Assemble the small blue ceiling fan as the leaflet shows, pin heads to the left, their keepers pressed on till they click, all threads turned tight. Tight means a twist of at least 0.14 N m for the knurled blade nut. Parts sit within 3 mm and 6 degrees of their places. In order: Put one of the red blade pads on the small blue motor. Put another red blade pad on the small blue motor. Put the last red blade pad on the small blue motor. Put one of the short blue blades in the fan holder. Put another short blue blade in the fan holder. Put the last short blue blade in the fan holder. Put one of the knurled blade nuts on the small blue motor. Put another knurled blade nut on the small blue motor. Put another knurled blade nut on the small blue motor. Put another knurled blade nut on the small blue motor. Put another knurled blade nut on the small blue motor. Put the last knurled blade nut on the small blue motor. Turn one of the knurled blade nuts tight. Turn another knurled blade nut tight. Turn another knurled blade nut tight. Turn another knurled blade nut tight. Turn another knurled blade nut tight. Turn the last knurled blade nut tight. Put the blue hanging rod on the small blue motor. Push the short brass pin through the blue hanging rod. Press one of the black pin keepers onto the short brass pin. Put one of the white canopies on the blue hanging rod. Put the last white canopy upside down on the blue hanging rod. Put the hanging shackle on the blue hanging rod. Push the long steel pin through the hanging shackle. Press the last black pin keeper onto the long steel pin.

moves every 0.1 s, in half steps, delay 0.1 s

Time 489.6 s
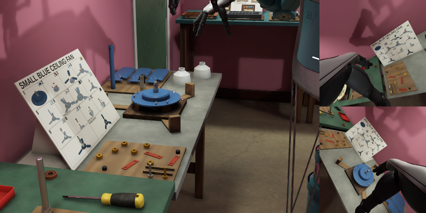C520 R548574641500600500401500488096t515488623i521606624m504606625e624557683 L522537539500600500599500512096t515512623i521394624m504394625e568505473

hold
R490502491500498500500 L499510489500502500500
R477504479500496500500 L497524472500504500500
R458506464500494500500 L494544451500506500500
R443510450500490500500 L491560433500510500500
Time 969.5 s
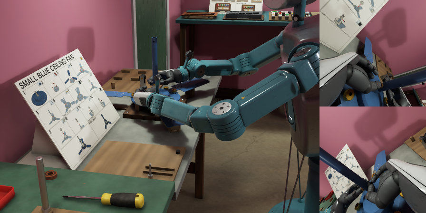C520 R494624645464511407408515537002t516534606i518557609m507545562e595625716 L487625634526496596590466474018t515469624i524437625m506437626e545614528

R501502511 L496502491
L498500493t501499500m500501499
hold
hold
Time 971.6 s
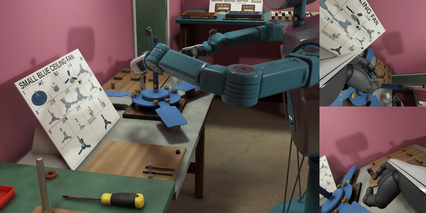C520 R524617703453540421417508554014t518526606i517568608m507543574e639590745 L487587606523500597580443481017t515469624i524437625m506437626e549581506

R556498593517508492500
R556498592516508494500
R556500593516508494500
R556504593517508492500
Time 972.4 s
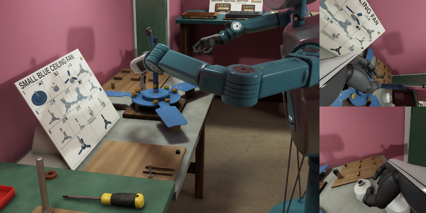C520 R548620744450562439424503565014t518526606i517568608m507543574e660576742 L487587606523500597580443481017t515469624i524437625m506437626e549581506

R548536583514506493500
R543536571512506493500
R529534547508504494500
R514528524505502497500
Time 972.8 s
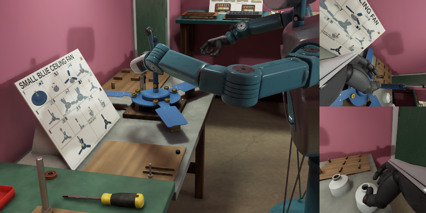C520 R557628761451570448427500569014t518526606i517568608m507543574e662577741 L487587606523500597580443481017t515469624i524437625m506437626e549581506

R504518507
R501508502
hold
hold
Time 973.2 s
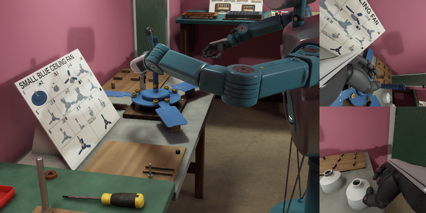C520 R558631763451571449428500569014t518526606i517568608m507543574e662577741 L487587606523500597580443481017t515469624i524437625m506437626e549581506

hold
Rt500497504i500504506m499500504
Rt500488513i500515515m499502520
Rt500476517i502528516m498522542
Rt499470512i503528509m500555544
Rt500475504i506520502m501553528
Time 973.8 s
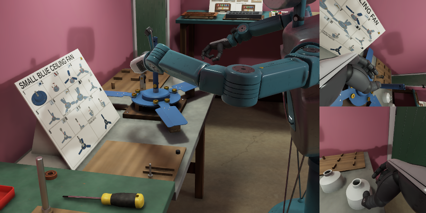C520 R558631763451571449428500569050t518508623i518592625m505554609e662577741 L487587606523500597580443481017t515469624i524437625m506437626e549581506

Rt498487499i505508499m502536508
Rt498494498i504503499m501517499
Rt498497499m500509499
hold
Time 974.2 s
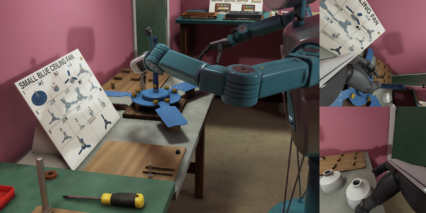C520 R558631763451571449428500569096t516489623i523602626m506603625e662577741 L487587606523500597580443481017t515469624i524437625m506437626e549581506

hold
R495506495
R490514491
R487518488
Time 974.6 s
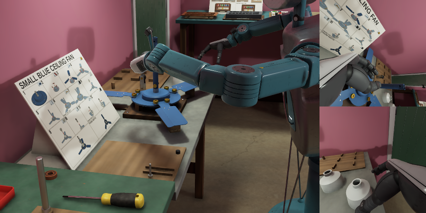C520 R557633762451571449428500569096t515488623i524601626m506606625e661578741 L487587606523500597580443481017t515469624i524437625m506437626e549581506

R487518488
R489518489
R489518487
R487518486
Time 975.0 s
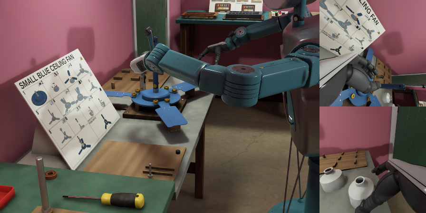C520 R555636760451571449428500569096t515488623i524601626m506606625e659579742 L487587606523500597580443481017t515469624i524437625m506437626e549581506

R487518486
R487520488
R487520486
R485518486
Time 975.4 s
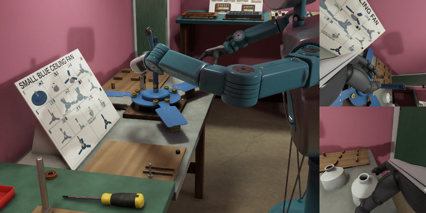C520 R552640757451571449428500569096t515488623i524601626m506606625e656581743 L487587606523500597580443481017t515469624i524437625m506437626e549581506

R487516488
R493510494
R499504498
hold
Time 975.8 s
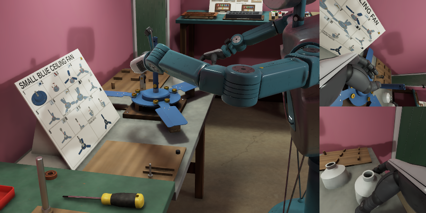C520 R550643755451571449428500569096t515488623i524601626m506606625e655582743 L487587606523500597580443481017t515469624i524437625m506437626e549581506

hold
Rt500507502i500501500m500498500
Rt500510502i500498500m500495500
Rt500508501
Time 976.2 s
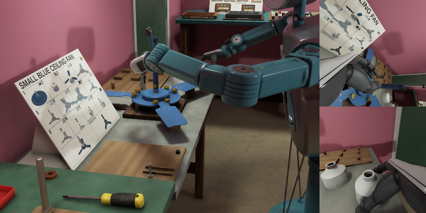C520 R550643755451571449428500569094t515493624i524601626m506604625e655582743 L487587606523500597580443481017t515469624i524437625m506437626e549581506

Rt500505500i500497499m500495500
Rt500503499i500497499m500495500
Rt500504500i500496500m500495500
Rt500505500i500494500m500495500
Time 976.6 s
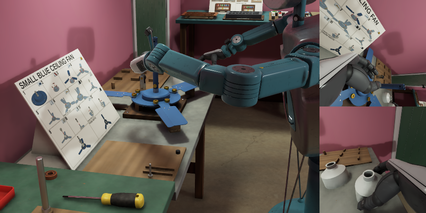C520 R550643755451571449428500569081t515500624i524595625m506597625e655582743 L487587606523500597580443481017t515469624i524437625m506437626e549581506

Rt500506500i500494500m500495500
Ri500495500m501495500
Rt500501500i500499500m501500500
Rt500507500i500497500m500498500
Rt500514501i500494501m500495500
Rt501518500i499491501m500492500
R500498500
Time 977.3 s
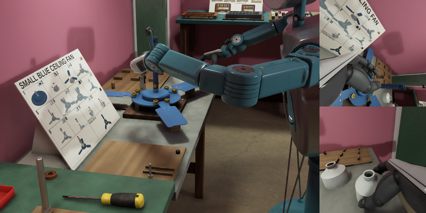C520 R550643755451571449428500569075t515503624i524592625m506594625e655582743 L487587606523500597580443481017t515469624i524437625m506437626e549581506

R500496500t501517500i499490501m500491500
R500490500
R500484500i499490500
R500476500
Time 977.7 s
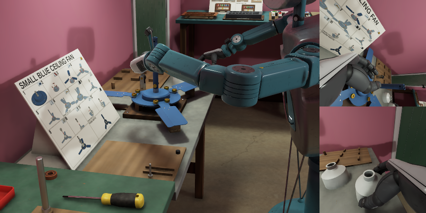C520 R550641755451571449428500569074t515503624i524591626m506594625e655581743 L487587606523500597580443481017t515469624i524437625m506437626e549581506

R500470500
R500470500
R500474500
R500484500
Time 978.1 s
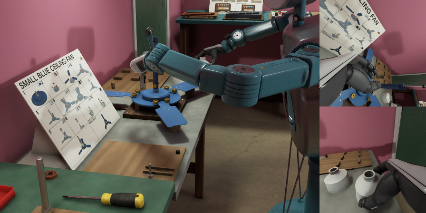C520 R550636755451571449428500569074t515503624i524591625m506593625e657579743 L487587606523500597580443481017t515469624i524437625m506437626e549581506

hold
hold
R500478500
R499452498e511494497
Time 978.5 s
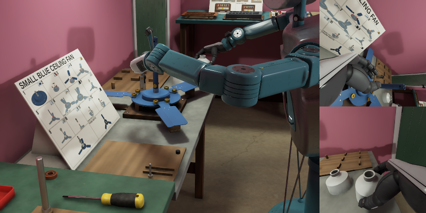C520 R550634755451571449428500569074t515503624i524591625m506593625e657578743 L487587606523500597580443481017t515469624i524437625m506437626e549581506

R493428486e514492495
R486412476
R482404466500498500500
R481400462
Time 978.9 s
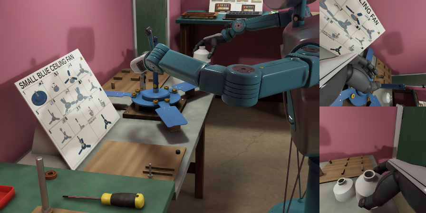C520 R548618751451571449428500569074t515503624i524591625m506593625e660576742 L487587606523500597580443481017t515469624i524437625m506437626e549581506

R480398459500498500500
R478398459
R478398459500496500500
R478400459
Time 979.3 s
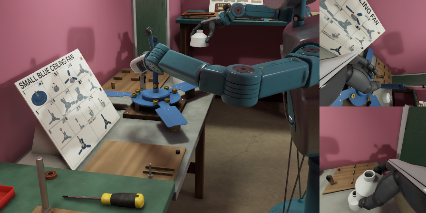C520 R544596743452571449427500568074t515503624i524591625m506593625e656577743 L487587606523500597580443481017t515469624i524437625m506437626e549581506

R478400457
R477402455498498499500
R470412442500496500500
R463428430500496500500e402504503
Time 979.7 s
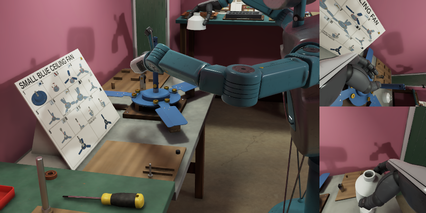C520 R538573731453571447425500566074t515503624i524591625m506593625e639582745 L487587606523500597580443481017t515469624i524437625m506437626e549581506

R456448416500496500500e406496496
R454466407500494500500
R451486404500494500500
R450496402500494500500
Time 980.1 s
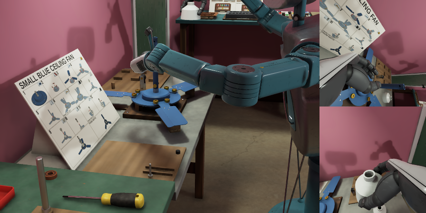C520 R530565715455571446423500564074t515503624i524591625m506593625e619581743 L487587606523500597580443481017t515469624i524437625m506437626e549581506

R448500401
R448500401502496501500
R450500400502494501500
R450500402500494500500t502518500m499492500e424484459
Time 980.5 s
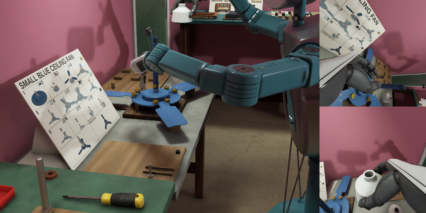C520 R519565693457572445421500561074t515503624i524591625m506593625e601580736 L487587606523500597580443481017t515469624i524437625m506437626e549581506

R450500402e427482454
R450500402500496500500e429484448
R450498402500494500500e431484442
R450498402e434484437
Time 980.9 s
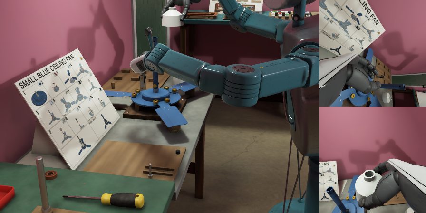C520 R509565672460572444419500558074t516503625i523591625m505593625e586576725 L487587606523500597580443481017t515469624i524437625m506437626e549581506

R450498402499496502500e437482432
R451496402
R454496409
R459498421500498500500
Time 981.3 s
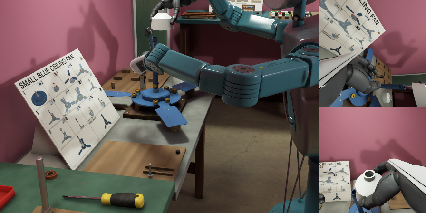C520 R498564651461572443417500556074t516503625i523591625m505593625e574572710 L487587606523500597580443481017t515469624i524437625m506437626e549581506

R474512450
R489522478t500518499i500491500
R497518495499500502500 L499500502
hold
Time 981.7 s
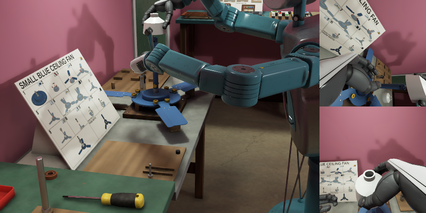C520 R494567641462572442417500556074t516503624i524591625m505593625e571573704 L487587606523500597580443481017t515469624i524437625m506437626e549581506

hold
hold
R501518502502500499500
R501536504
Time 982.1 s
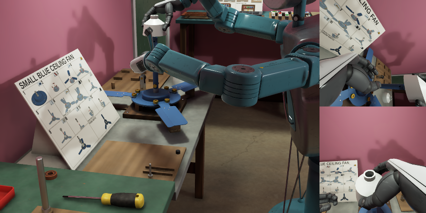C520 R494568642461572443417500555074t516503624i524591625m506593625e571574705 L487587606523500597580443481017t515469624i524437625m506437626e549581506

R501550502e505524514
R499554502e506526516
R500548500t499518500
R500538500
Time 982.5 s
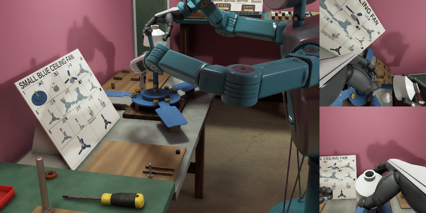C520 R494579642462573443417500555074t516503624i524591625m506593626e572579708 L487587606523500597580443481017t515469624i524437625m506437626e549581506

R500528500
R500522500
R500516500
R500512500
